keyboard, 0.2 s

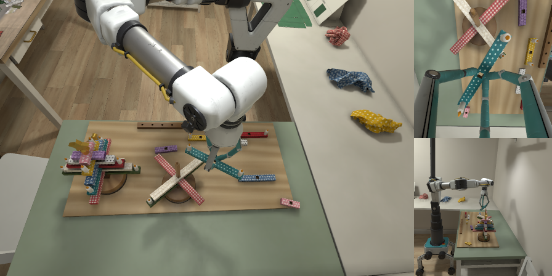R 73 538 249, 0 100 -1, 45 1 89, 12, tips 0 -19 198, 4 8 196, -4 8 196. Base. Camera 740, 8 85 51, 100 -9 0

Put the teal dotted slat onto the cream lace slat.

> a42 r21 s2 e8 z22
